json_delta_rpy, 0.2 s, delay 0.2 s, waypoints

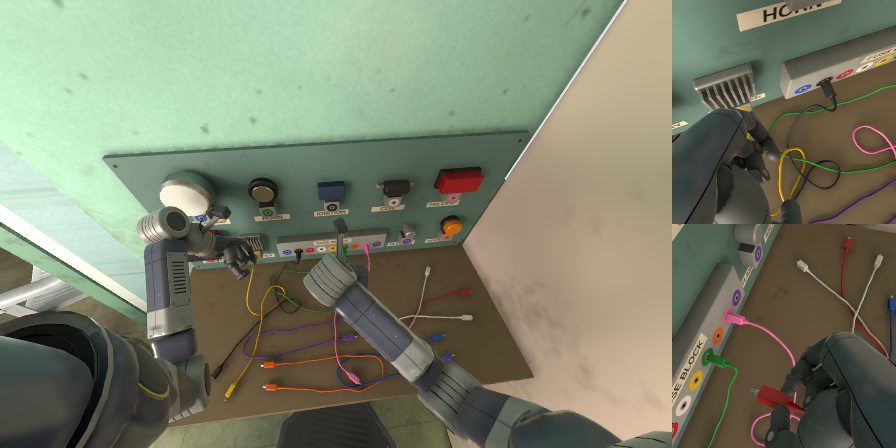R 429 49 187, 41 47 -78, 26 -88 -39, 2, tips 19 35 107, 18 58 109, 7 45 62, -10 43 55, -22 42 51. L 400 282 183, -33 -58 -74, -85 -15 50, 25, tips 16 -19 106, 17 -75 108, 6 -43 74, -10 -41 66, -22 -39 60. Base. Camera 110 13 758, 64 9 -76, 15 -99 0

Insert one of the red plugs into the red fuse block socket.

{"right": {"position": {"x": 13.4, "y": 74.2, "z": -56.8}, "rotation": {"roll": 7.9, "pitch": 1.7, "yaw": 0.4}, "grip": 0.00, "thumb": {"thumb_x": 2.0, "thumb_y": 25.0, "thumb_z": -20.0}, "index": {"index_x": 7.0, "index_y": -28.0, "index_z": -25.0}, "middle": {"middle_x": 0.0, "middle_y": 0.0, "middle_z": 0.1}, "ring": {"ring_x": -0.2, "ring_y": 0.2, "ring_z": -0.3}, "little": {"little_x": 0.4, "little_y": -0.1, "little_z": 0.3}}, "left": {"position": {"x": -0.3, "y": 0.4, "z": 0.0}, "grip": 0.27, "thumb": {"thumb_x": -0.1, "thumb_y": 0.2, "thumb_z": 0.0}, "index": {"index_x": -0.1, "index_y": -0.7, "index_z": 0.3}, "middle": {"middle_x": 0.0, "middle_y": 0.0, "middle_z": 0.1}, "ring": {"ring_x": 0.0, "ring_y": 0.1, "ring_z": -0.5}, "little": {"little_x": 0.2, "little_y": 0.0, "little_z": 0.1}}, "base": {"forward": -0.2, "left": -0.2, "turn_left": 0.0}}
